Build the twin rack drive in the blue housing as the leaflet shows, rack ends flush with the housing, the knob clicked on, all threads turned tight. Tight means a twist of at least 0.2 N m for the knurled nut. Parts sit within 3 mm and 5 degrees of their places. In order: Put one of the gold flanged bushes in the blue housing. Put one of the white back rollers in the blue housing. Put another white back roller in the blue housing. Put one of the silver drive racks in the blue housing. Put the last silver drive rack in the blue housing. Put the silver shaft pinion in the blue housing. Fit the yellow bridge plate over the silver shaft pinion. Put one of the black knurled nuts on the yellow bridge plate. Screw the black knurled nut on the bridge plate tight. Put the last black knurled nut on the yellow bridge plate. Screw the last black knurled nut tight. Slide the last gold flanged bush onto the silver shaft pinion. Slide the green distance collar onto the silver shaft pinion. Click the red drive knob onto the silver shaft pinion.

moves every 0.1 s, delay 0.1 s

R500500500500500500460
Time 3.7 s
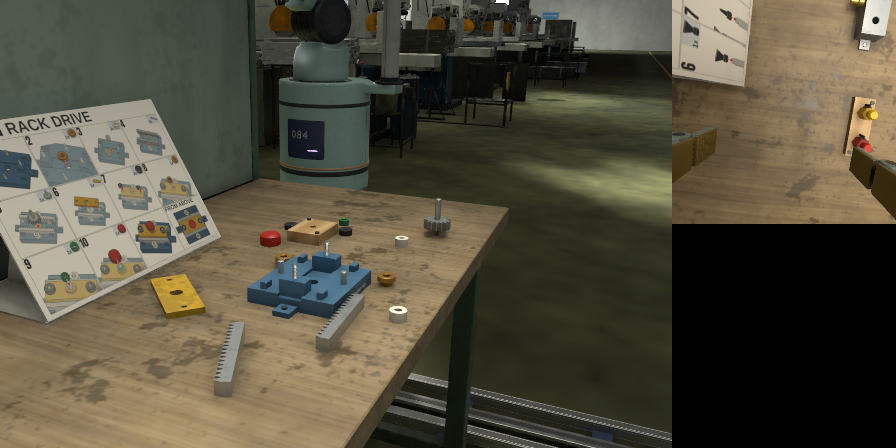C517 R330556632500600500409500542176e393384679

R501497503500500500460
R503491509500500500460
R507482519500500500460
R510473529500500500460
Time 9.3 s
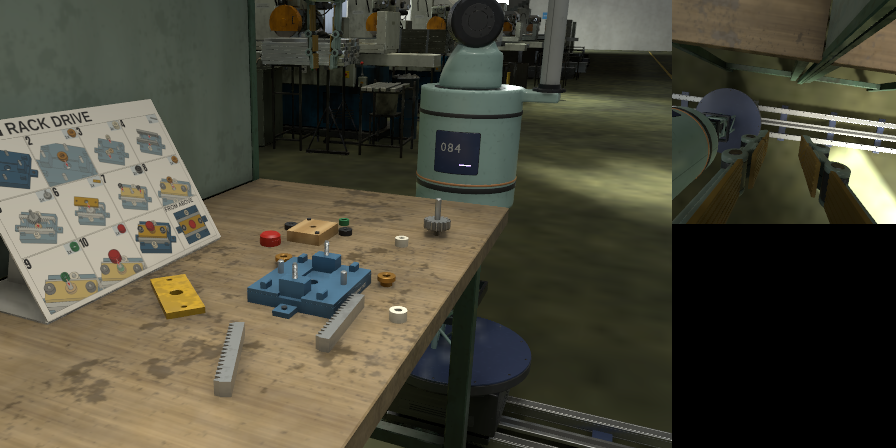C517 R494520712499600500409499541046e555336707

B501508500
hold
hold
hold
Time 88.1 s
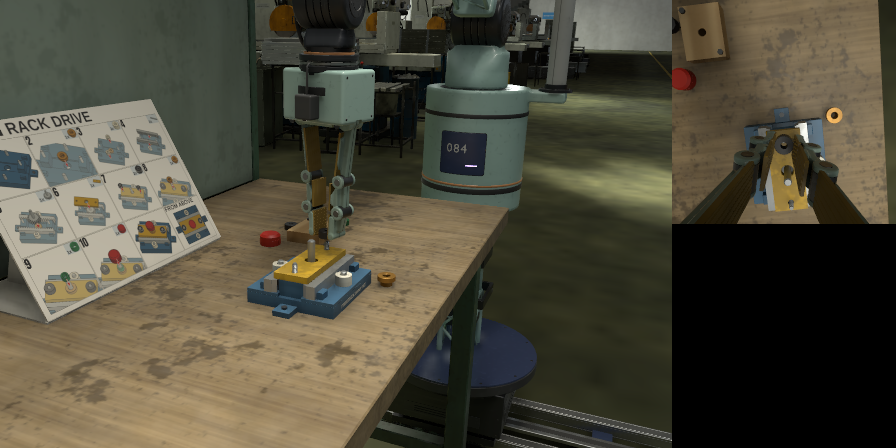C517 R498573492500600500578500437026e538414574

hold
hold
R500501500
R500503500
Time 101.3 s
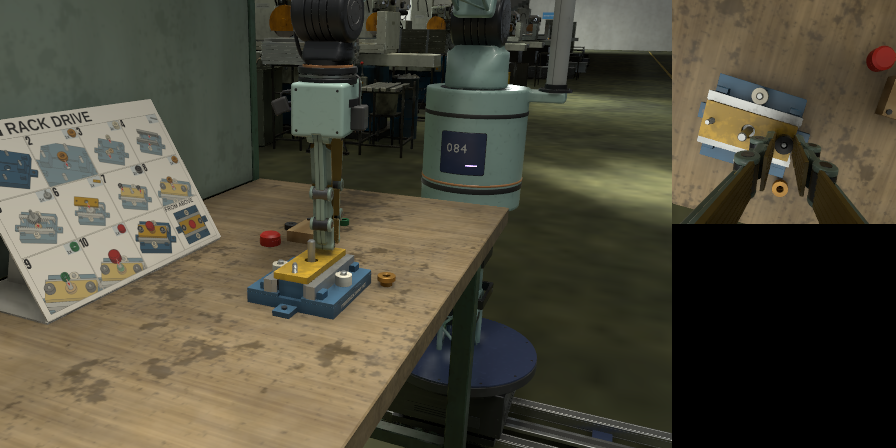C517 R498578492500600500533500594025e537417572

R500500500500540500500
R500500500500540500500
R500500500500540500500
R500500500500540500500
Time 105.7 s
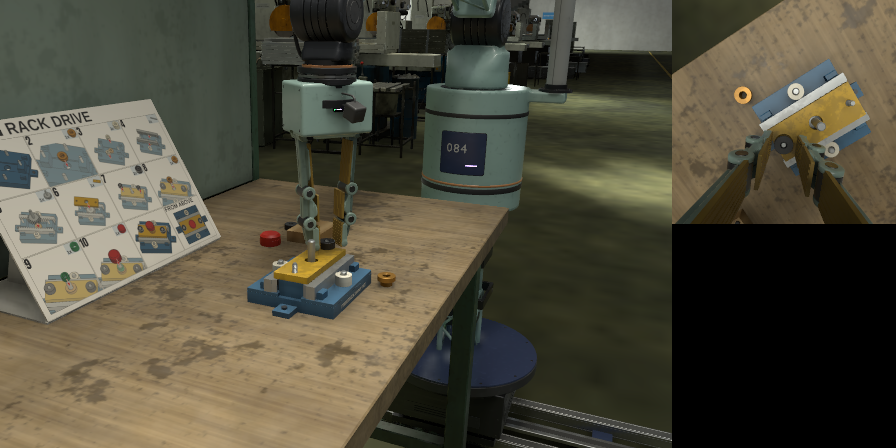C517 R498578492500600500414500449036e537417572

R500500500500460500500
R500500500500460500500
R500500500500460500500
R500500500500460500500
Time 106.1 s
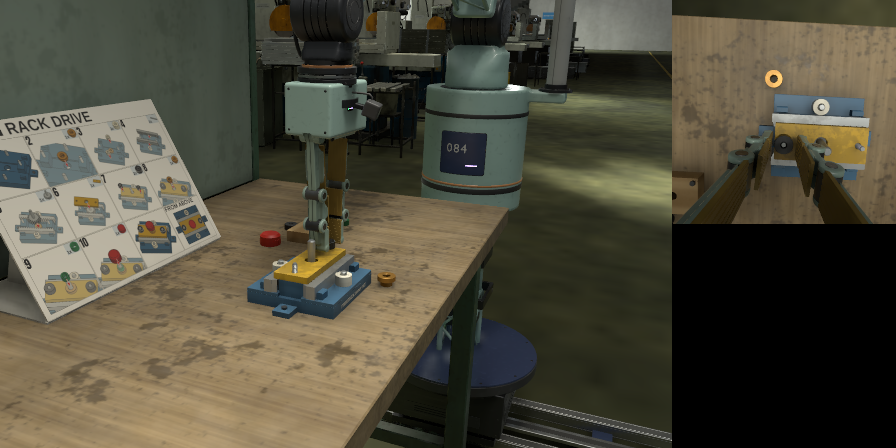C517 R498578492500600500458500409036e537417572

R500500500500460500500
R500500500500461500500
R500500500500474500500
R500500500500490500500
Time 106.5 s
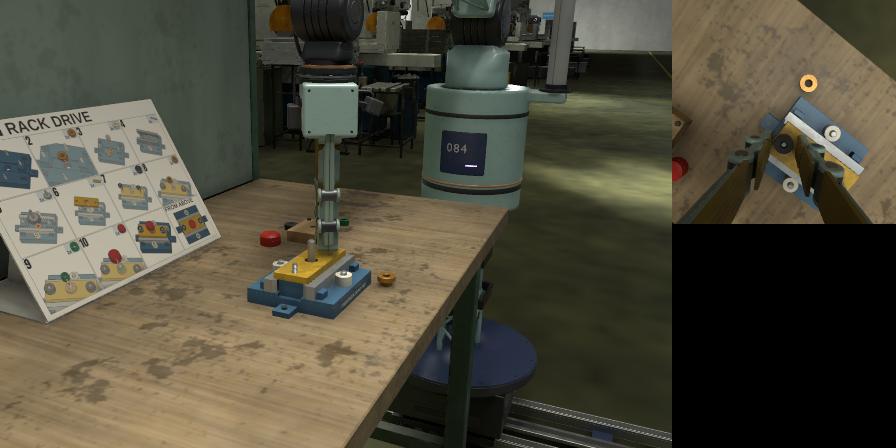C517 R498578492500600500515500401036e537417572

hold
hold
R500500500500500500480
hold
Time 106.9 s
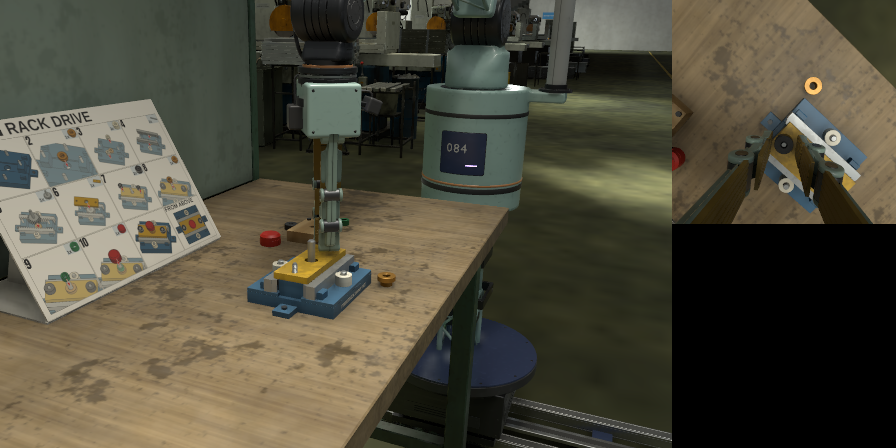C517 R498578492500600500519500402036e537417572

hold
hold
R500500500499507500500
R500500500499522500500
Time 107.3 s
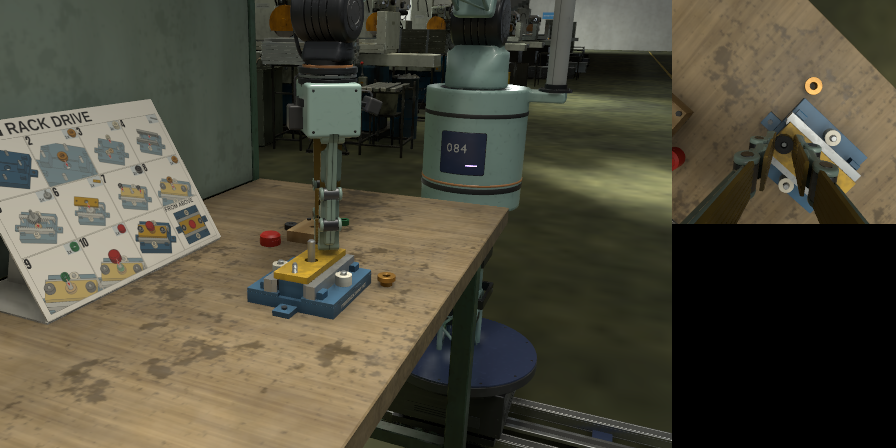C517 R498578492500600500518500402026e537417572

R500500500500535500500
R500500500500540500500
R500500500500540500500
R500500500500540500500
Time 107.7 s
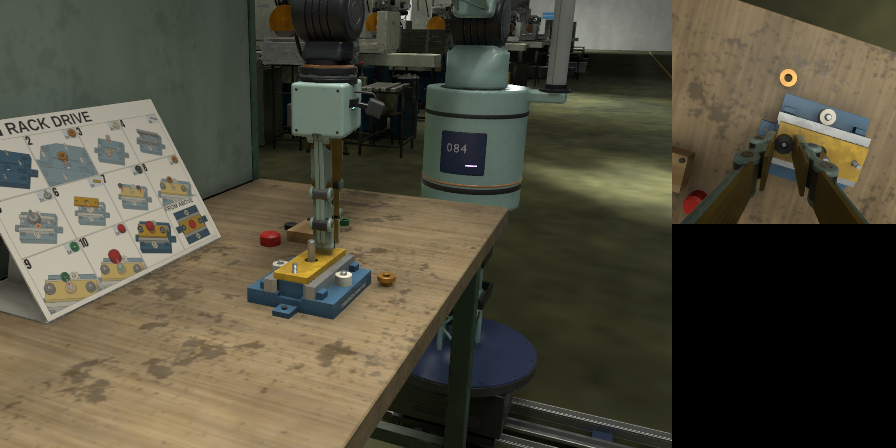C517 R498578492500600500467500406026e537416573

R500500500500540500500
R500500500500540500500
R500500499500540500500
R500500500500540500500
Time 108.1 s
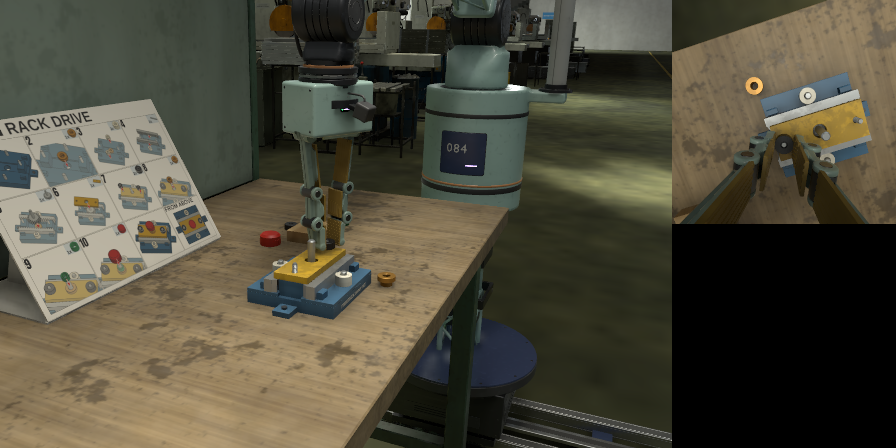C517 R498578492500600500419500442026e537417572

R500500499500540500500
R500500500500540500500
R500500499500540500500
R500500500499540500500
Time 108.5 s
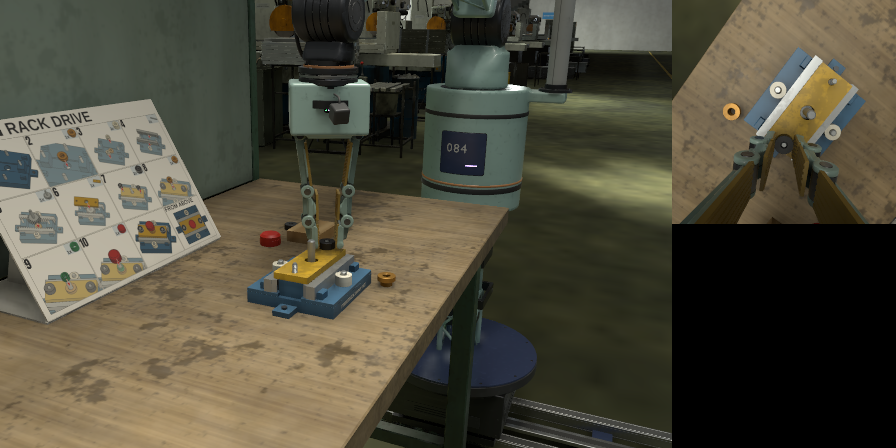C517 R498578492500600501400500498026e537417572

R500500499499540500500
R499500499500540500500
R499500499501540500500
R500500499500540500500
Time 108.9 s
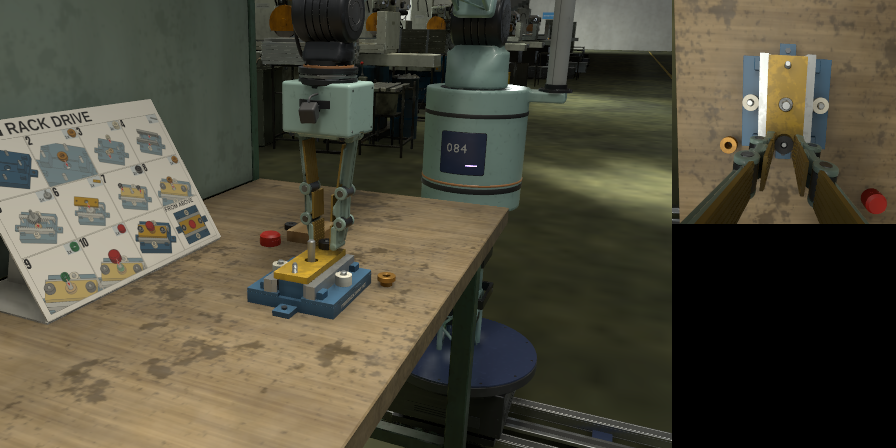C517 R498578492500600501417500556026e537417572

R500500500498540501500
R499500500499540500500
R499500500500540499500
R499500499500540499500
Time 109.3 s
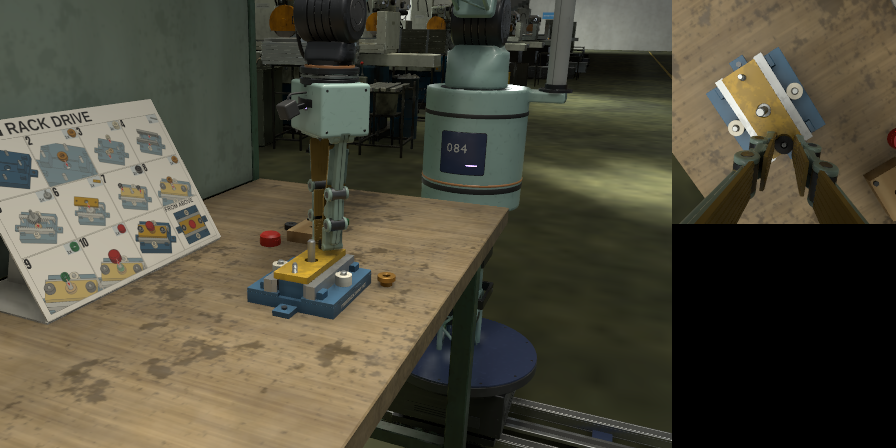C517 R498578492500600500464500593026e537416572

R500500500500540501500
R500500500500540501500
R499500500500540500500
R499500500500541499500
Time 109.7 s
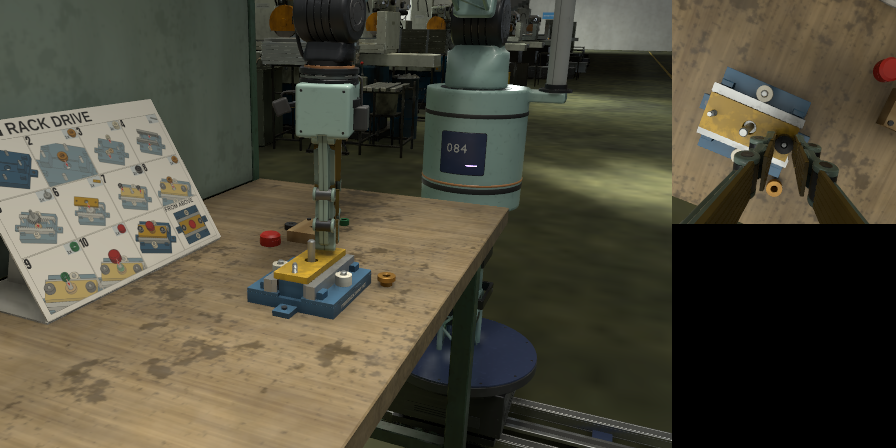C517 R498578492500600500523500597026e537417572

R499500500500540500500
R500500500500540501500
R500500500500540501500
R500500500500540500500
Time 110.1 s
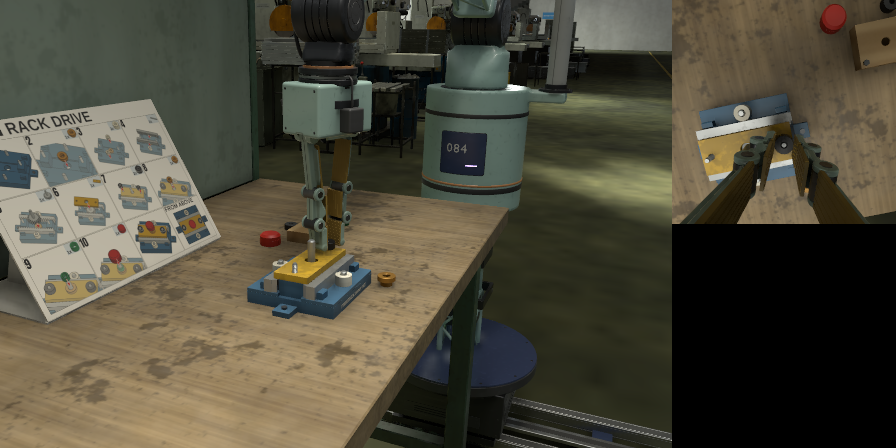C517 R498578492500600501575500566026e537417572

R499500500499540500500
R499500500499540500500
R500500500500540500500
R500500500500540500500
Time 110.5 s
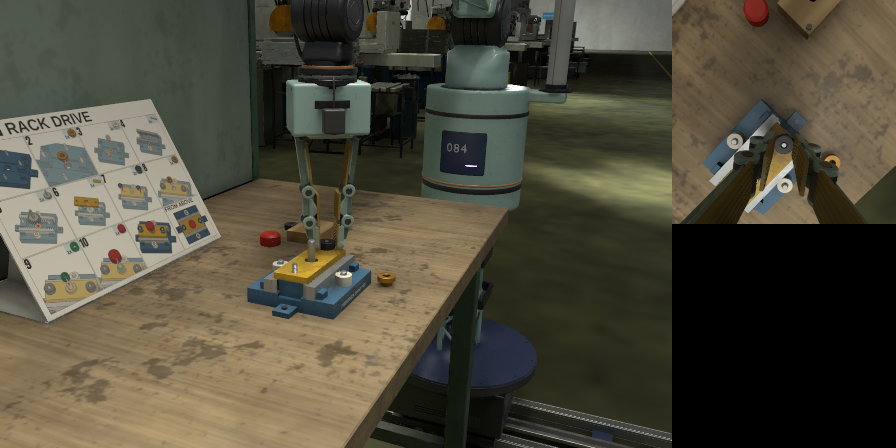C517 R498578492500600500599500512026e537417572

R500500500500531500500
R500500500500515500500
R500500500500504500500
hold
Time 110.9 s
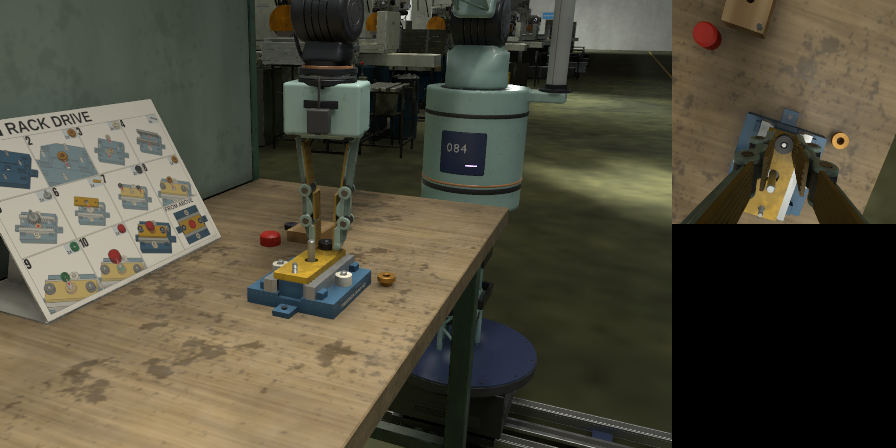C517 R498578492500600500597500476026e537417572

hold
R500500500500500500510
R500500500500500500509
hold
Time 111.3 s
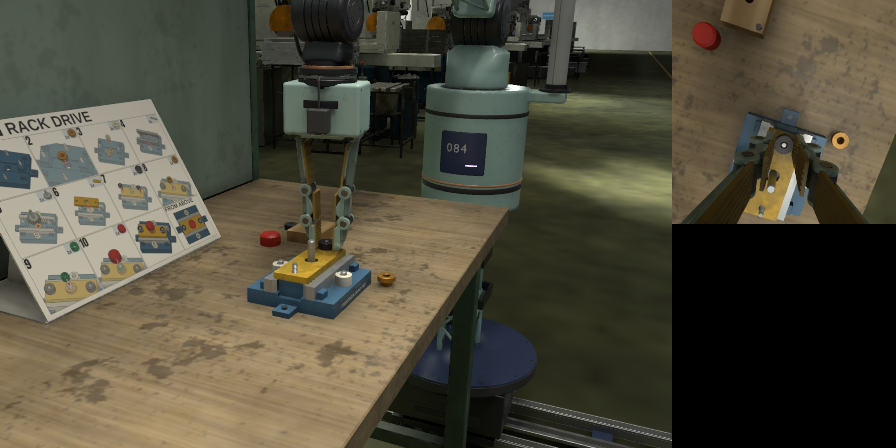C517 R498578492500600500597500475026e537417572

hold
hold
hold
R500500500500491500500
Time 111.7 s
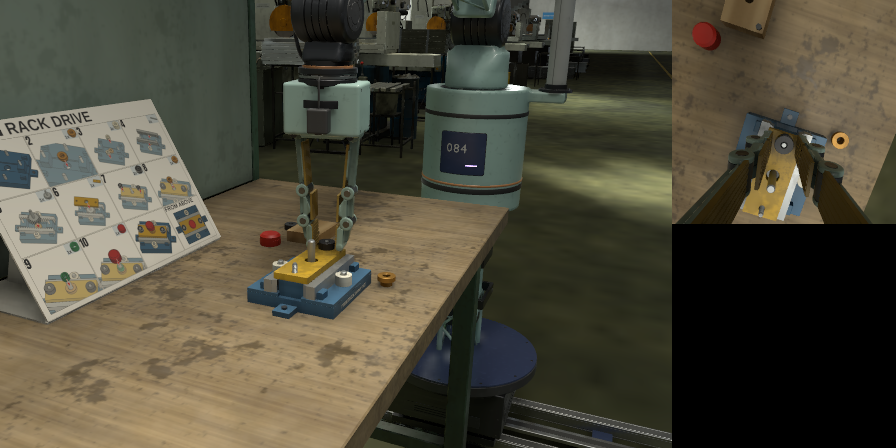C517 R498578492500600500597500475035e537417572

R500500500500474500500
R500500500500463500500
R500500500500460500500
R500500500500460500500
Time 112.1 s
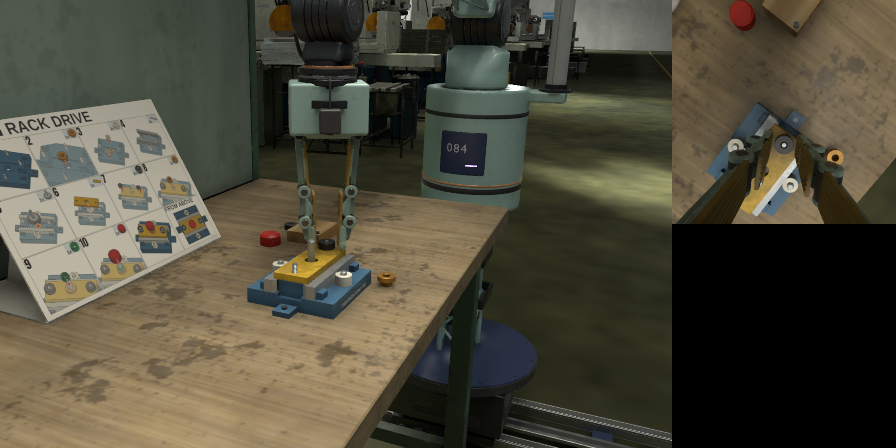C517 R498578492500600500599500515035e537417572

R500500500500460500500
R500500500500460500500
R500500500500460500500
R500500500500460500500
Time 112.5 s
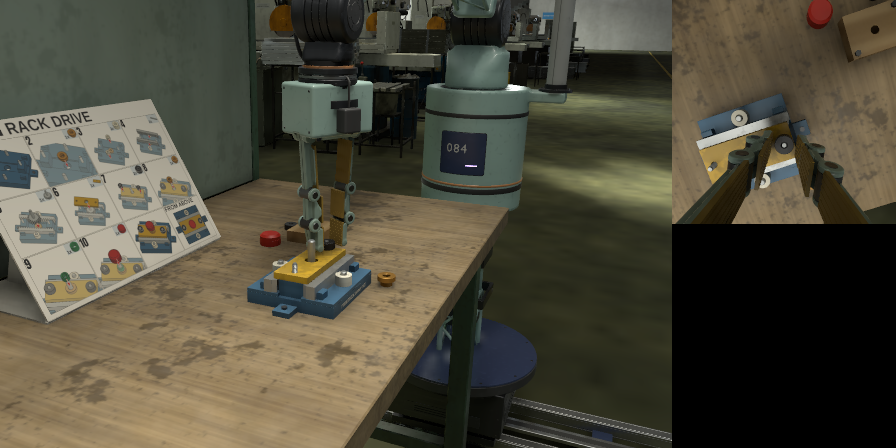C517 R498578492500600500572500569035e537417572

R500500500500460500500
R500500500500460500500
R500500500500460500500
R500500500500460500500
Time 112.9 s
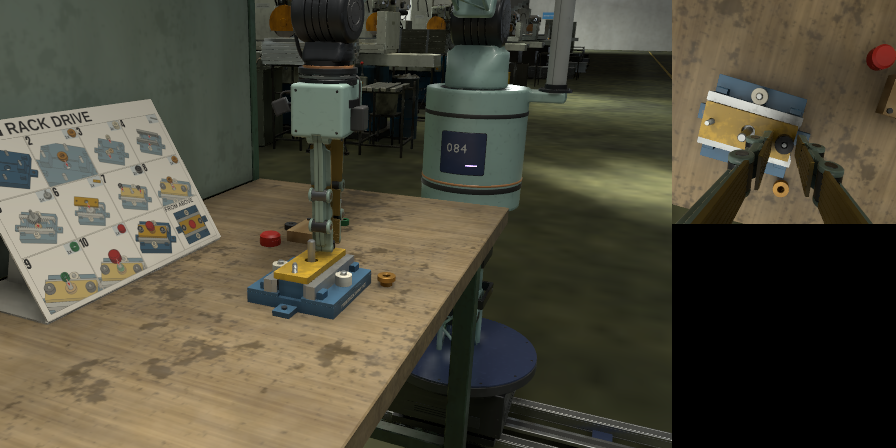C517 R498578492500600500520500598035e537417572

R500500500500460500500
R500500500500460500500
R500500500500460500500
R500500500500460500500
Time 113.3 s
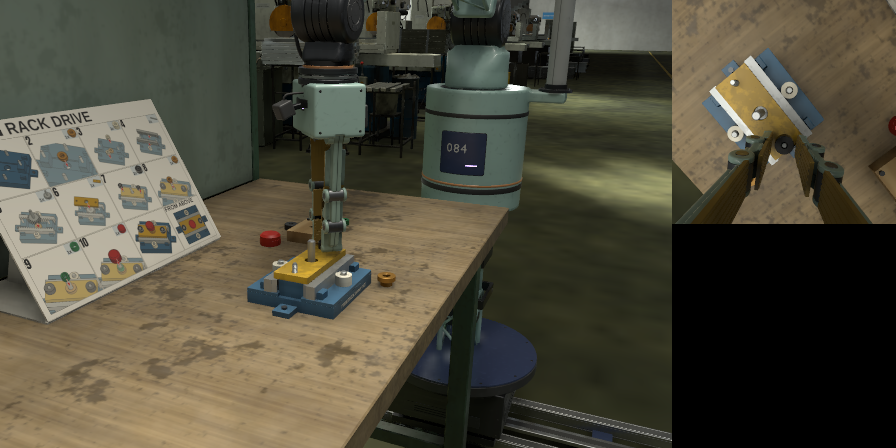C517 R498578492500600500460500592035e537417572

R500500500500460500500
R500500500500460500500
R500500500500460500500
R500500500500460500500
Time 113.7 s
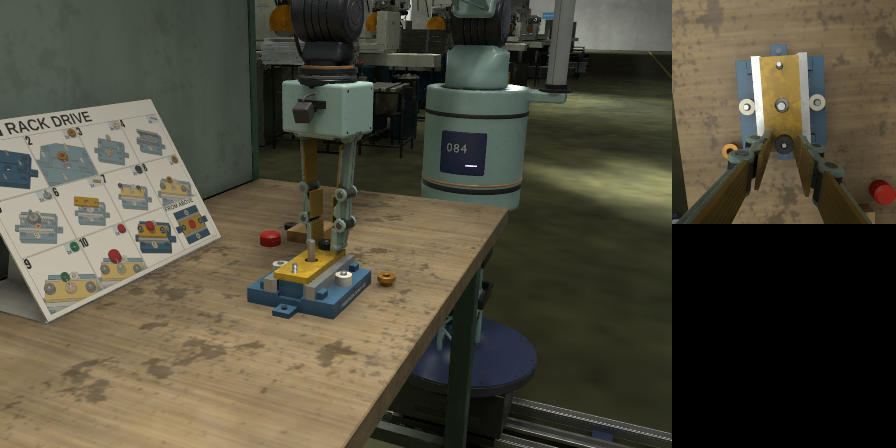C517 R498578492500600500415500552035e537417572

R500500500500460500500
R500500500500460500500
R500500500500460500500
R500500500500460500500
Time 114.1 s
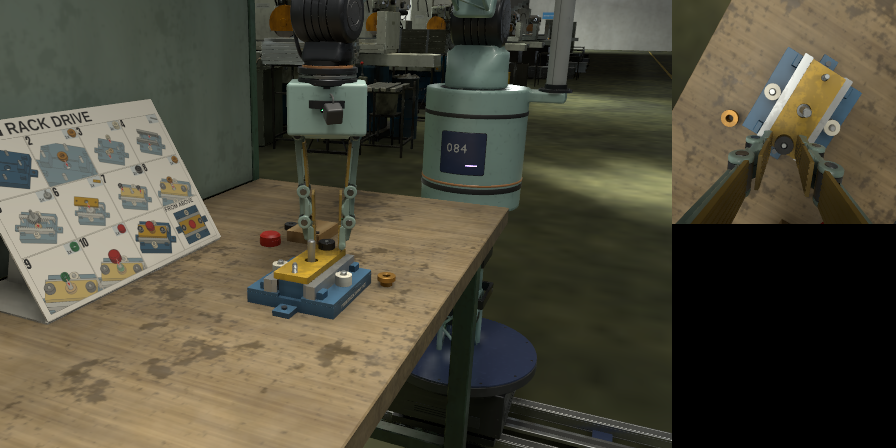C517 R498578492500600500400500494035e537417572

R500500500500460500500
R500500500500460500500
R500500500500460500500
R500500500500460500500
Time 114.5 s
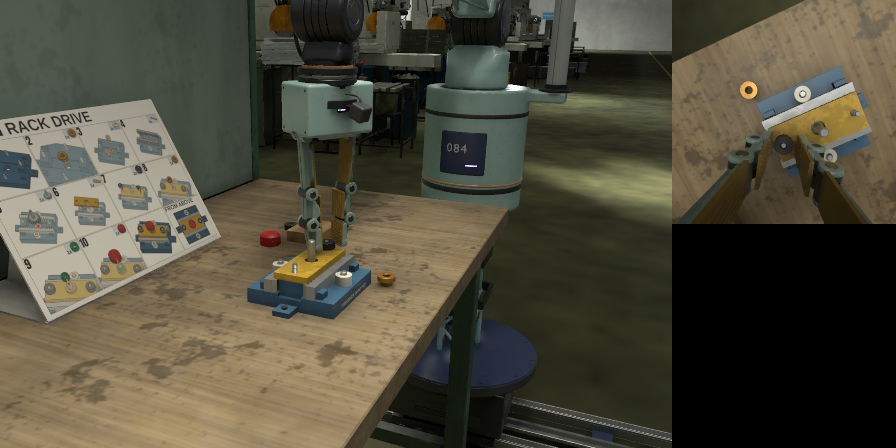C517 R498578492500600500422500438035e537417572

R500500500500460500500
R500500500500461500500
R500500501500460500500
R500500501500460500500
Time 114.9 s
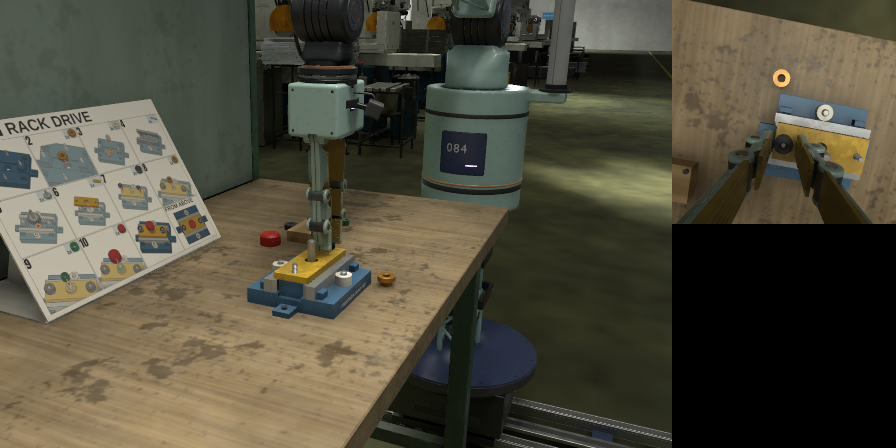C517 R498578492500600500471500404035e537417572

R500500500500461500500
R500500499500472500500
R500500500500488500500
hold
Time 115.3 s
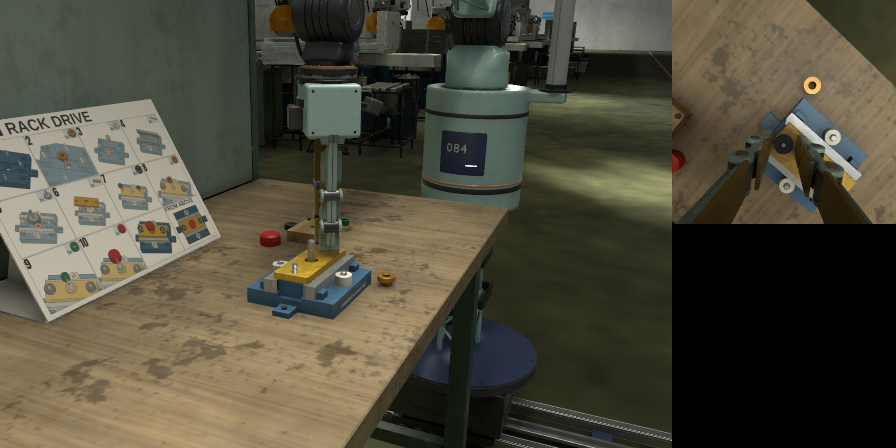C517 R498578492500600500519500402035e537417572

hold
R500501500500501500481
hold
R500500500
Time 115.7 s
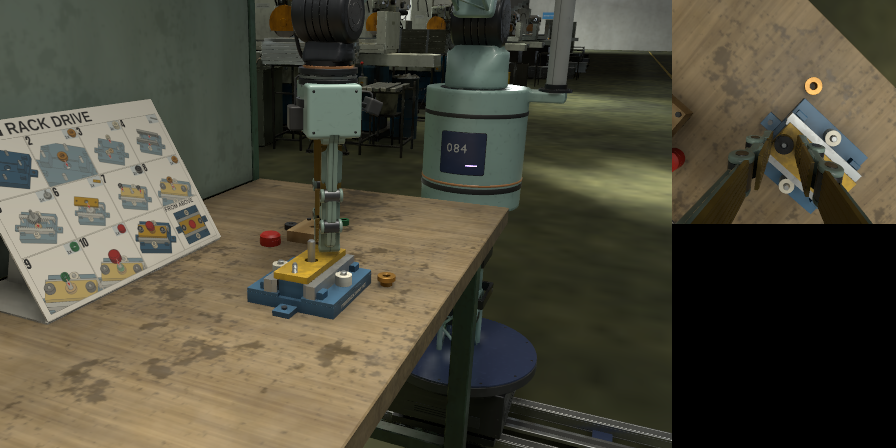C517 R498578492500600500518500402035e537417572

hold
hold
R500499500500512500500
R500499500500529500500
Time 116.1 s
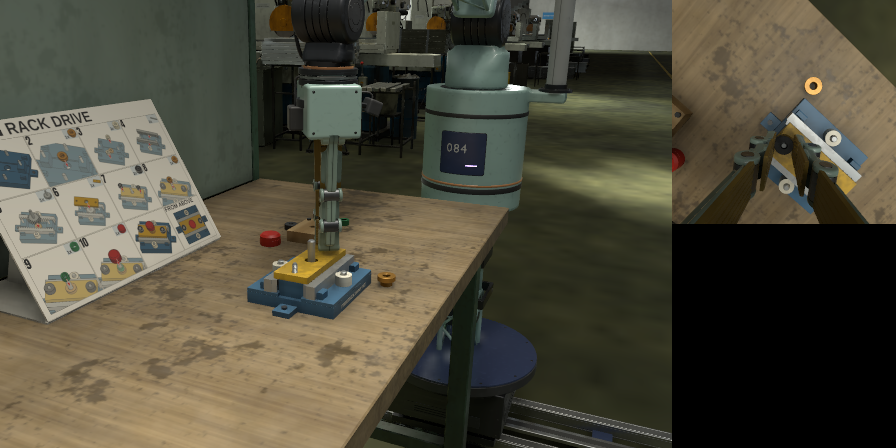C517 R498578492500600500516500401025e537417572

R500499500500538500500
R500499500500540500500
R500499500500540500500
R500499500500540500500
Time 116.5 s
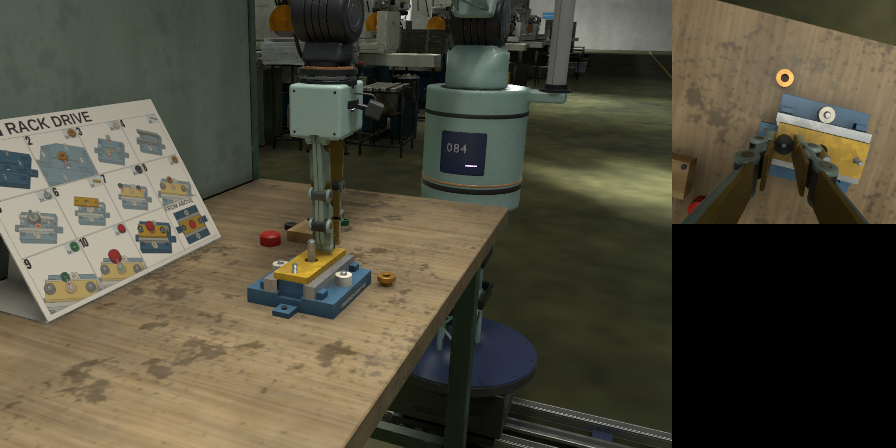C517 R498578492500600500461500408025e537417572

R500499500500540500500
R500499500500540500500
R500499500500540500500
R500499500500540500500
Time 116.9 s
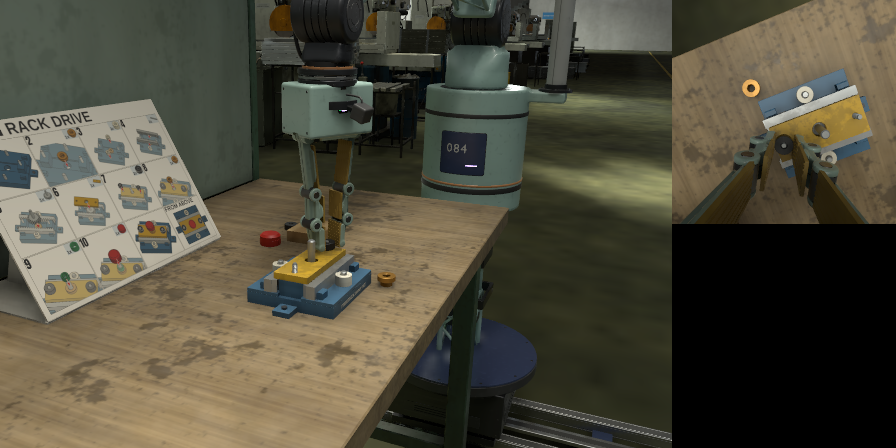C517 R498578492500600500415500447025e537417572

R500499500500540500500
R500499500500540500500
R500499500500540501500
R500499500500540501500
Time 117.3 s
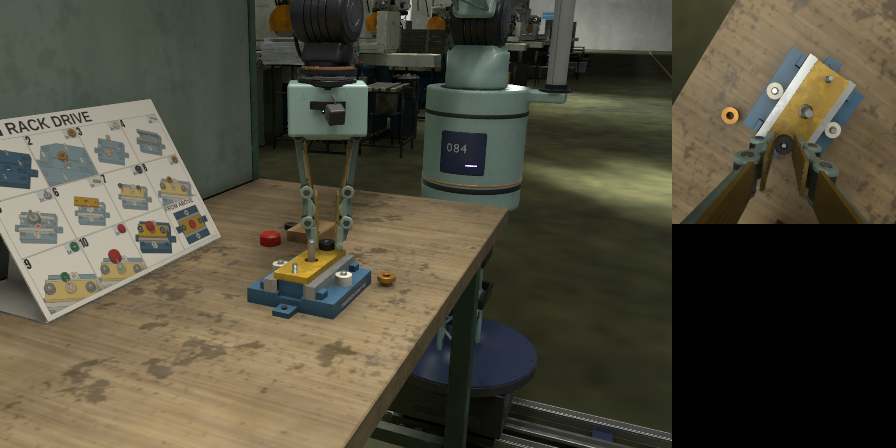C517 R498578492500600500400500505025e537417572

R500499500500540500500
R500500500500540500500
R500500500500540500500
R500500500500540500500
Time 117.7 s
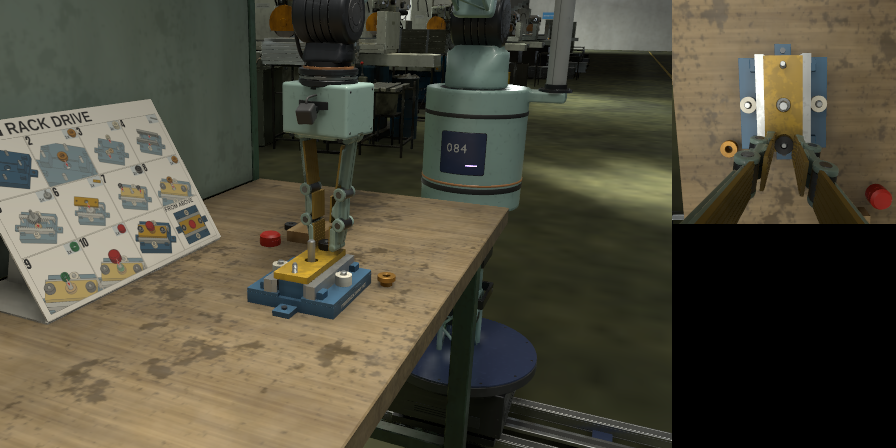C517 R498578492500600500421500561025e537417572

R500500500500541500500
R500500500500540500500
R500499500500540500500
R500499500500540500500
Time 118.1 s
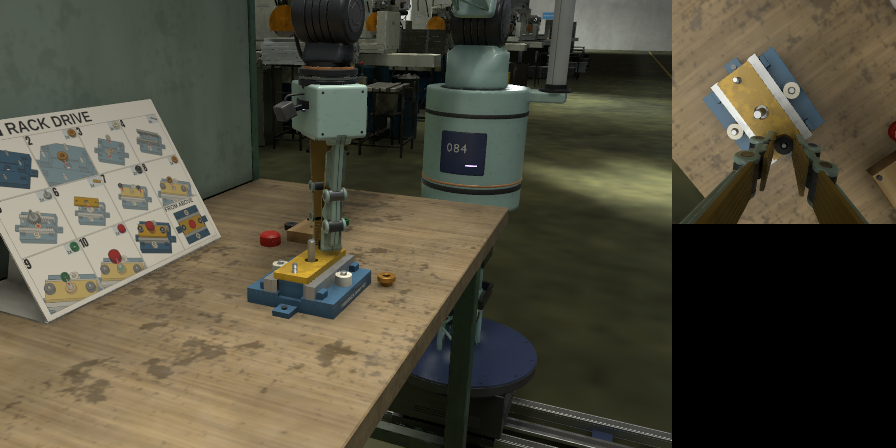C517 R498578492500600500470500595025e537417572

R500499500500540500500
R500500500500540500500
R500500500500540500500
R500500500500540500500
